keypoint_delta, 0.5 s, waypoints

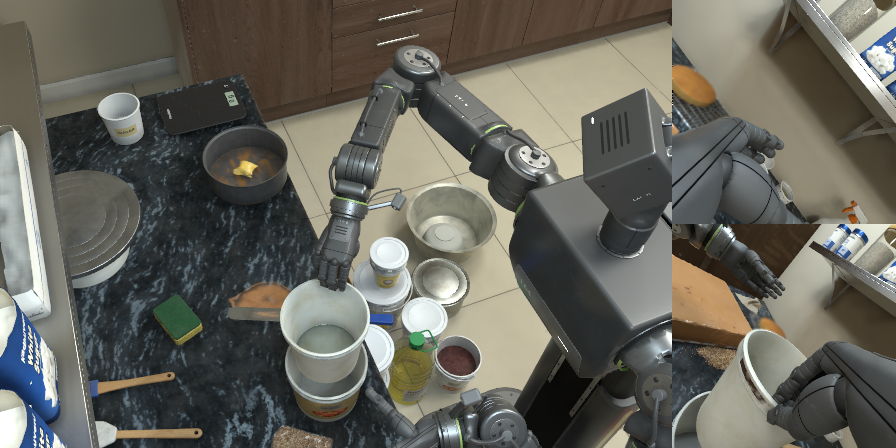R 19 950 617, -5 96 -28, -31 -28 -91, 0, tips 13 34 104, 16 45 105, 3 45 105, -11 48 102, -23 41 92. L 37 909 353, -88 -1 48, 47 -13 87, 81, tips 13 10 103, 18 -89 104, 3 -89 105, -11 -90 102, -24 -88 86. Camera 1255, 1 79 62, 100 -1 0

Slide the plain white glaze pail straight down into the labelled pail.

R502595501498499497498499497t504527486i500483492m500494497r501496498l500500500 L500500500
